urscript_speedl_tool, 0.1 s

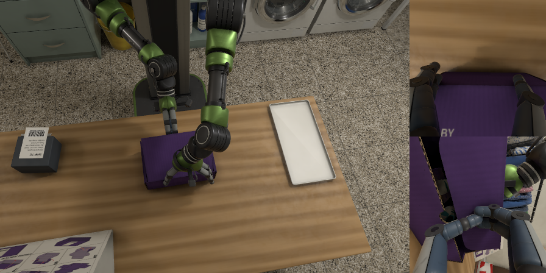R -58 883 401, 18 16 -97, 3 -99 -15, 0, tips 0 -1 127, 12 3 129, -12 3 129. L -1 926 270, 4 98 -21, -99 2 -11, 126, tips 0 75 145, 12 -74 146, -12 -73 147. Base. Camera 1010, 5 91 42, 100 -6 0

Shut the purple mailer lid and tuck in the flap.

speedl(in_tool([-0.002, 0.002, -0.007, 0.00, 0.00, 0.00]), a=5) # right
rq_move(255) # right
set_thumb([0.000, 0.000, 0.000]) # right
set_index([0.000, 0.000, 0.000]) # right
set_middle([0.000, 0.000, 0.000]) # right
speedl(in_tool([0.000, 0.000, 0.000, 0.00, 0.00, 0.00]), a=5) # left
rq_move(0) # left
set_thumb([0.000, 0.000, 0.000]) # left
set_index([0.000, 0.000, 0.000]) # left
set_middle([0.000, 0.000, 0.000]) # left
set_base([0.000, 0.000, 0.00])
